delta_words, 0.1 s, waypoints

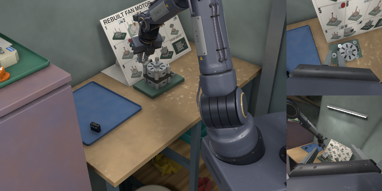R 431 368 1162, -94 7 32, 27 -39 88, 110. L -37 698 1241, -18 90 40, 91 0 41, 16. Base. Camera 857, -3 58 82, 100 5 0

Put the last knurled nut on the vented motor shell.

R right 0 tipaway 0 L right 71 up 12 away 27 cw 5 close 7 B500500500
